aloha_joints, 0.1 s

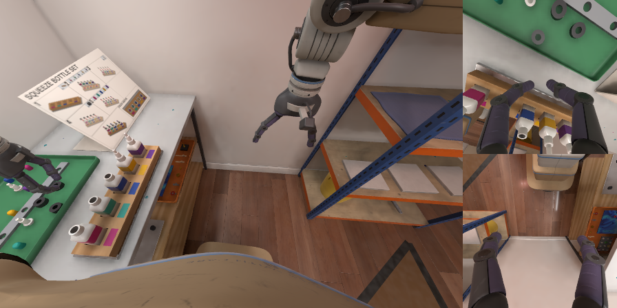R joints 121 5 -102 84 -84 30 78, 397 -99 1067, 0 0 -100, 0 100 0, 126, tips 0 -74 146, 0 74 147. L joints 119 12 106 110 61 19 1, 252 553 964, 0 -2 -100, 83 56 -1, 20, tips 0 19 145, 0 -17 145. Torso joints 515. Base. Camera 96 10 1377, 61 7 -79, 11 -99 0
[2.082, 0.216, 1.849, 1.912, 1.062, 0.338, 0.017, 0.16, 0.000, 0.019, 0.145, 0.000, -0.017, 0.145, 2.111, 0.085, -1.788, 1.466, -1.463, 0.532, 1.353, 1.00, 0.000, -0.074, 0.146, 0.000, 0.074, 0.147, 0.515, 0.000, 0.000, 0.000]

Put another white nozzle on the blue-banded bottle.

[2.036, 0.391, 1.826, 1.833, 1.049, 0.294, -0.079, 0.20, 0.000, 0.021, 0.147, 0.000, -0.020, 0.147, 2.110, 0.086, -1.789, 1.465, -1.463, 0.532, 1.351, 1.00, 0.000, -0.074, 0.146, 0.000, 0.074, 0.147, 0.515, 0.000, 0.000, 0.000]
